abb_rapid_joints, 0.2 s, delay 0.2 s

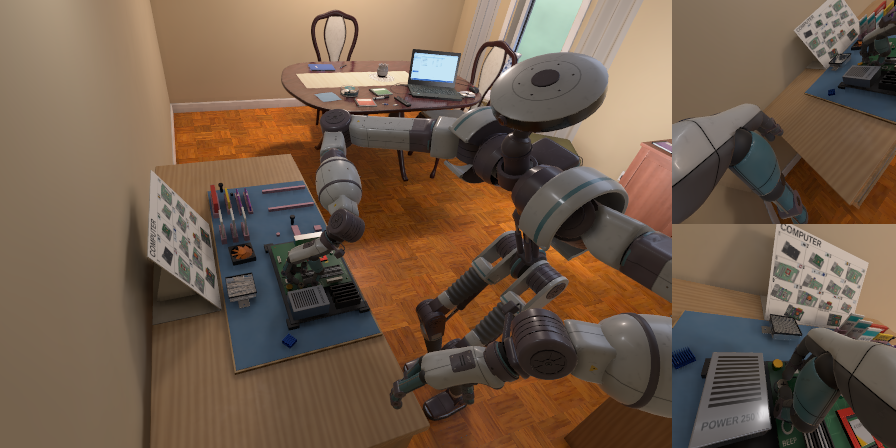R joints 108 43 -101 121 36 -84 120, 683 -97 47, 10 18 -98, 87 -50 0, 4, tips 24 39 133, 27 72 136, 9 56 79. L joints 56 100 -29 129 86 -49 18, 557 415 237, -1 1 -100, -94 34 1, 119, tips 22 14 152, 30 -130 154, 6 -130 154. Torso joints 428. Base. Camera 918 674 949, -31 -72 -63, -94 33 9
T_ROB_R: MoveAbsJ [108.0,43.4,-101.1,120.7,35.7,-83.6,119.5], vmax, fine, tool0;
T_ROB_R: g_MoveTo 4.3;
T_ROB_R: Set_thumb [23.9,39.3,133.4];
T_ROB_R: Set_index [26.8,72.0,136.0];
T_ROB_R: Set_middle [9.0,56.0,78.6];
T_ROB_L: MoveAbsJ [55.8,100.1,-28.9,128.6,85.5,-48.6,18.1], vmax, fine, tool0;
T_ROB_L: g_MoveTo 119.0;
T_ROB_L: Set_thumb [21.5,13.7,151.9];
T_ROB_L: Set_index [29.9,-129.7,153.6];
T_ROB_L: Set_middle [5.8,-130.2,154.5];
Set_torso [428.4];
Set_base [0.0,0.0,0.0];

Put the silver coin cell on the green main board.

T_ROB_R: MoveAbsJ [107.5,43.2,-101.2,120.5,35.3,-83.8,120.0], vmax, fine, tool0;
T_ROB_R: g_MoveTo 0.0;
T_ROB_R: Set_thumb [24.4,45.2,131.2];
T_ROB_R: Set_index [27.9,66.2,133.4];
T_ROB_R: Set_middle [9.0,56.0,78.5];
